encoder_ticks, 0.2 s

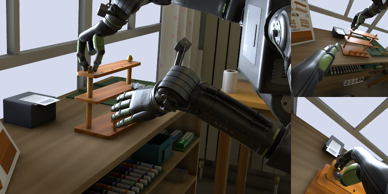R joints 101 20 -97 98 63 -94 103, 529 -63 200, 0 0 -100, 90 -44 0, 10, tips 15 35 124, 24 58 125, 6 60 126, -10 43 56, -22 42 51. L joints -5 51 11 122 103 -72 21, 336 203 158, -34 -75 -57, -93 37 7, 30, tips 56 -104 74, 27 -144 97, 4 -154 102, -18 -145 98, -40 -123 85. Torso joints 384. Base. Camera 371 1247 469, 0 -97 -26, -100 -1 6
3193,2281,944,3164,2768,981,3221,10,15,35,124,24,58,125,6,60,126,-10,43,56,-22,42,51,1990,2628,2174,3432,3216,1226,2287,30,56,-104,74,27,-144,97,4,-154,102,-18,-145,98,-40,-123,85,384,0,0,2048

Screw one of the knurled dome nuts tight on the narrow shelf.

3214,2176,906,3031,2868,856,3445,0,15,42,122,23,55,124,6,55,124,-11,42,56,-22,42,52,1990,2628,2174,3432,3215,1227,2288,30,56,-104,75,27,-144,97,4,-154,102,-18,-145,97,-40,-124,84,384,0,0,2048
